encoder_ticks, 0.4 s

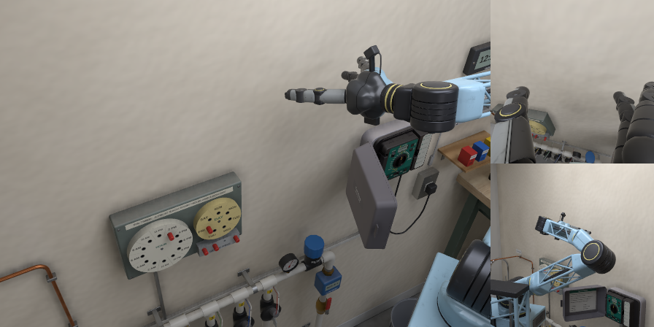R joints 98 66 141 142 74 -79 -3, 530 -145 1593, 91 -28 -29, -33 -94 -13, 152, tips 0 -93 176, 30 124 158, 0 90 178, -30 124 158. Torso joints 713. Base. Camera 184 765 2216, 39 -63 -67, -85 -52 0
3165,2804,3656,3668,2884,1148,2013,152,0,-93,176,30,124,158,0,90,178,-30,124,158,713,0,0,2048

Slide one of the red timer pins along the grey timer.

3139,2745,3615,3659,2886,1137,1989,136,0,-79,176,30,125,157,0,77,178,-30,125,157,713,0,0,2048
